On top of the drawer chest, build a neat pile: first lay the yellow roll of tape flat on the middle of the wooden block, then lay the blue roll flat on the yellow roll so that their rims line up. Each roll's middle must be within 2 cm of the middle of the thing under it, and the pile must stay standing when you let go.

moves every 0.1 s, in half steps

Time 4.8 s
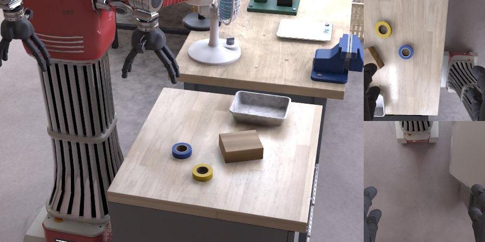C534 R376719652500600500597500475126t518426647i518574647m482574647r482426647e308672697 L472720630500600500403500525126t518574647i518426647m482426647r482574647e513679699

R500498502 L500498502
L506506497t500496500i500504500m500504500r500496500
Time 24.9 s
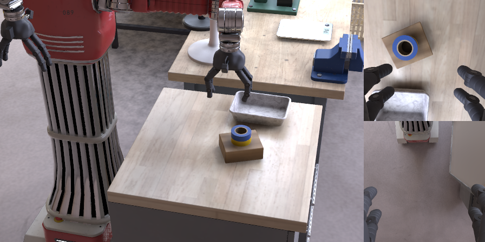C534 R376719652500600500597500475126t518426647i518574647m482574647r482426647e308672697 L530744641499600495403500525089t518553646i518448646m482448646r482553646e530708723

hold
hold
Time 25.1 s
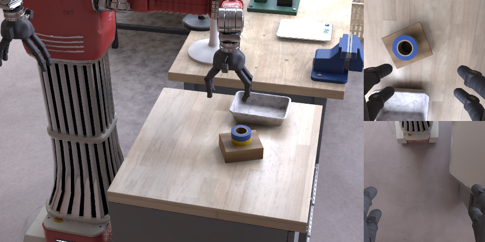C534 R376719652500600500597500475126t518426647i518574647m482574647r482426647e308672697 L530744641499600495403500525089t518553646i518448646m482448646r482553646e530708723

hold
hold
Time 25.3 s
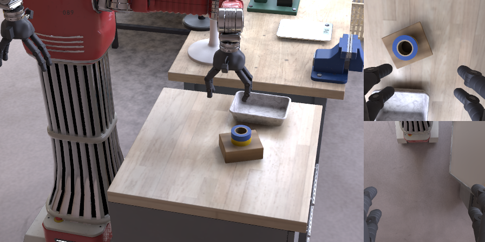C534 R376719652500600500597500475126t518426647i518574647m482574647r482426647e308672697 L530744641499600495403500525089t518553646i518448646m482448646r482553646e530708723

done
